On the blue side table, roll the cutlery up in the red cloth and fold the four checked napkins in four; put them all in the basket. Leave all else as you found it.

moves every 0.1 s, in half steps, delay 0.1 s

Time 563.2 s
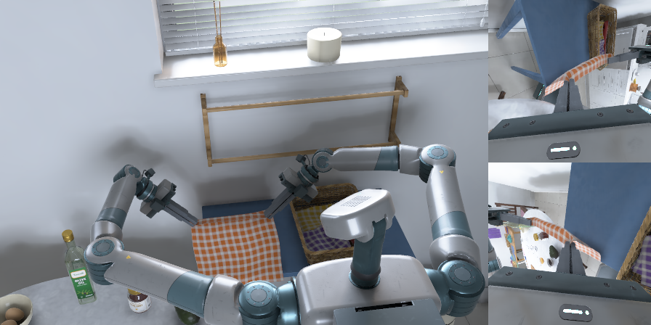C535 R514795590430570485570571507002e642738574 L454795585571570499570429507002e408749500

R499500556508508500500 L496500553507492502500
R498500546508508500500 L496500545507492502500
R501498533 L496500532
R501496518 L498498517
hold
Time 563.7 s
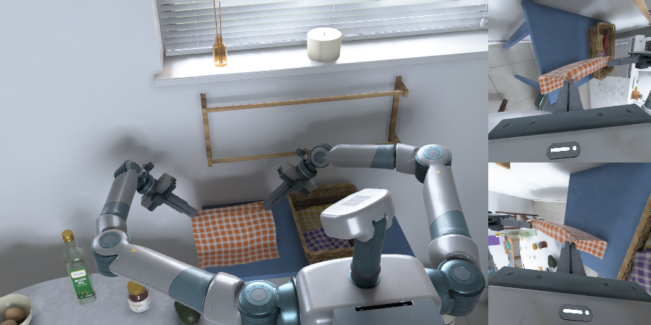C535 R512795602430571492570571507002e639738575 L453795596571571506570429507002e411749506

hold
hold
hold
hold
hold
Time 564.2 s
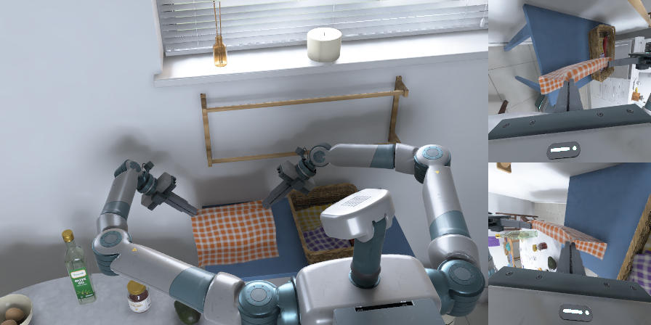C535 R512795602430571492570571507002e639738575 L453795597570571507570429507002e411749507

hold
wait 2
R508500508 L503500505
R512506520502502499500 L507506517
R515514531 L508514531
R517520539501502498500 L510520537
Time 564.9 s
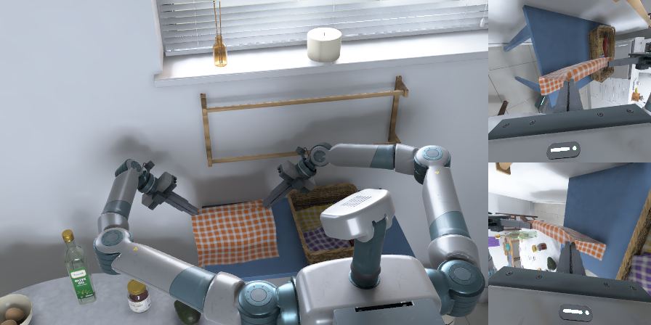C535 R513796605430571493570571507002e639740575 L454796599571571506570429507002e413750509

R515526540 L508524537
R512530536501502496500 L505530534
R508534529 L502534529
R505538526 L500540525502498501500
R505544519501502496500e480526503 L499544519e517518524
